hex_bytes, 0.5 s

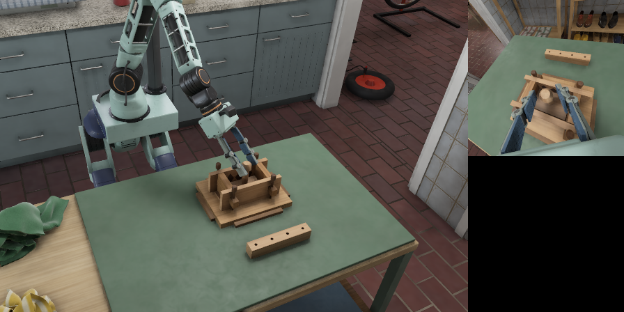R 90 874 1042, 56 75 -35, -53 0 -85, 49. Base. Camera 1017, 4 63 78, 100 -6 0

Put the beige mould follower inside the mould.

9397F550C800800800674800800800
